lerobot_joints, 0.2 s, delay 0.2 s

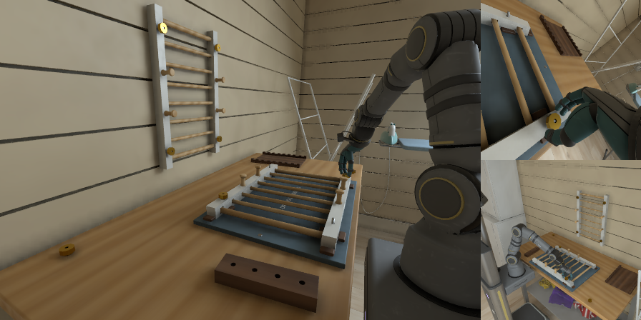R joints 49 14 -19 111 11 27 -9, 249 -406 65, -6 13 -99, 40 -90 -14, 36, tips 13 15 104, 20 64 105, 6 64 105. Torso joints 493. Base. Camera 216 474 309, 45 -86 -24, -89 -46 0
{"j1.pos": 49.2, "j2.pos": 14.0, "j3.pos": -19.4, "j4.pos": 110.7, "j5.pos": 11.1, "j6.pos": 27.4, "j7.pos": -9.4, "grip.pos": 45, "thumb_x.pos": 12.8, "thumb_y.pos": 14.9, "thumb_z.pos": 104.0, "index_x.pos": 20.2, "index_y.pos": 63.6, "index_z.pos": 105.5, "middle_x.pos": 5.7, "middle_y.pos": 63.8, "middle_z.pos": 105.1, "t1.pos": 493.5, "forward.pos": 0.0, "left.pos": 0.0, "turn_left.pos": 0.0}

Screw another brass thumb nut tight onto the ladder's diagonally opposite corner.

{"j1.pos": 73.8, "j2.pos": 21.5, "j3.pos": -1.0, "j4.pos": 99.6, "j5.pos": 35.2, "j6.pos": 48.7, "j7.pos": -80.4, "grip.pos": 45, "thumb_x.pos": 13.0, "thumb_y.pos": 14.5, "thumb_z.pos": 103.9, "index_x.pos": 20.1, "index_y.pos": 63.7, "index_z.pos": 105.5, "middle_x.pos": 5.7, "middle_y.pos": 63.8, "middle_z.pos": 105.1, "t1.pos": 493.4, "forward.pos": 0.0, "left.pos": 0.0, "turn_left.pos": 0.0}
